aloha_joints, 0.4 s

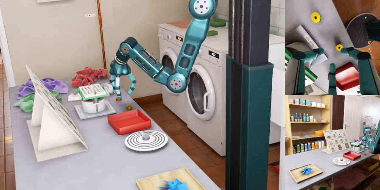R joints 28 13 120 -17 -96 -161, 411 -211 904, 0 0 -100, -58 81 0, 53, tips 0 -36 152, 30 17 152, -30 17 152. Torso joints 668. Base. Camera 625 1483 1514, -17 -92 -35, -98 20 -7
[0.484, 0.235, 2.099, -0.299, -1.683, -2.808, 0.36, 0.000, -0.036, 0.152, 0.030, 0.017, 0.152, -0.030, 0.017, 0.152, 0.668, 0.000, 0.000, 0.000]

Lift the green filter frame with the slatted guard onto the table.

[0.452, 0.492, 1.936, -0.427, -1.824, -2.705, 0.74, 0.000, -0.066, 0.153, 0.057, 0.033, 0.153, -0.057, 0.033, 0.153, 0.668, 0.000, 0.000, 0.000]
